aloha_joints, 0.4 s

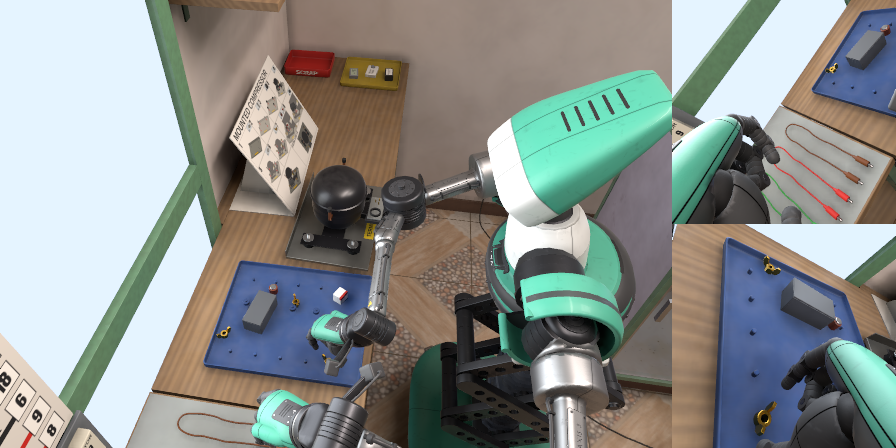R joints 89 -15 -89 73 45 -107 113, 467 171 847, -1 -1 -100, 86 -51 -1, 34, tips 15 13 125, 15 81 125, 6 44 74, -10 41 65, -22 39 58. L joints 108 90 -76 100 105 -75 -17, 488 417 1037, 1 0 -100, -87 49 -1, 27, tips 16 -18 106, 17 -76 107, 6 -43 74, -10 -40 66, -21 -39 59. Torso joints 190. Base. Camera 374 719 1848, 9 -68 -73, -99 -14 0
[1.888, 1.563, -1.328, 1.748, 1.833, -1.300, -0.303, 0.28, 0.016, -0.018, 0.106, 0.017, -0.076, 0.107, 0.006, -0.043, 0.074, -0.010, -0.040, 0.066, -0.021, -0.039, 0.059, 1.560, -0.269, -1.559, 1.272, 0.792, -1.874, 1.978, 0.35, 0.015, 0.013, 0.125, 0.015, 0.081, 0.125, 0.006, 0.044, 0.074, -0.010, 0.041, 0.065, -0.022, 0.039, 0.058, 0.190, 0.000, 0.000, 0.000]

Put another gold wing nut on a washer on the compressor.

[1.888, 1.563, -1.328, 1.748, 1.832, -1.301, -0.303, 0.28, 0.016, -0.017, 0.107, 0.017, -0.075, 0.107, 0.006, -0.043, 0.073, -0.010, -0.040, 0.065, -0.020, -0.039, 0.059, 1.587, -0.153, -1.568, 1.448, 0.774, -1.743, 1.775, 0.35, 0.015, 0.014, 0.125, 0.015, 0.081, 0.126, 0.006, 0.044, 0.074, -0.010, 0.040, 0.065, -0.022, 0.040, 0.059, 0.190, 0.000, 0.000, 0.000]
